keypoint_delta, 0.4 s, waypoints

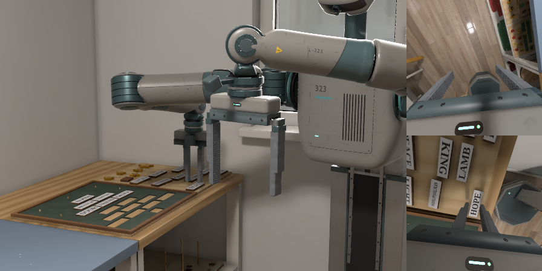R -34 530 2098, 0 100 0, 94 0 -35, 33. L 76 300 1154, 0 100 0, -78 0 62, 128. Camera 572, 0 18 98, 100 0 0

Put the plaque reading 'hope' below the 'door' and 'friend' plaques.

R505502502503501504500501497 L500500500499500500499500500
